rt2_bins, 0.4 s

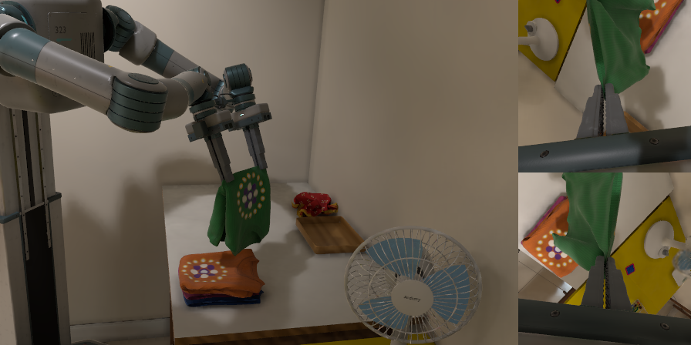R 550 49 1111, 42 -7 -90, 87 -27 42, 4. L 592 190 1112, 39 -18 -90, -87 25 -42, 5. Base. Camera 1033 -1086 1539, -31 90 -32, 94 35 5

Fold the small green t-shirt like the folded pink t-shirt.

0 148 119 128 129 128 166 255 126 123 128 128 128 167 252 128 128 128
